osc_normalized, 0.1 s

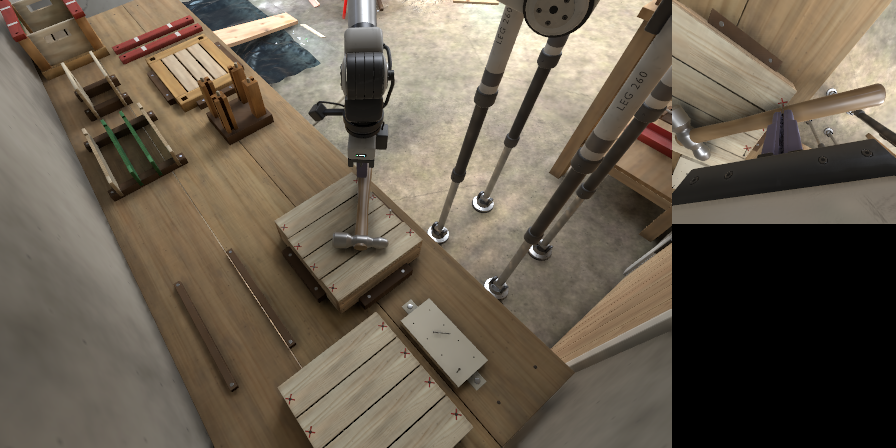R 623 -73 102, 0 -4 -100, -66 -75 3, 2. Base. Camera 932 329 686, -27 -47 -84, -81 59 -7

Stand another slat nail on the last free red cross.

[0.002, -0.001, 0.002, 0.000, 0.000, 0.000, 0.75, 0.000, 0.000, 0.000]
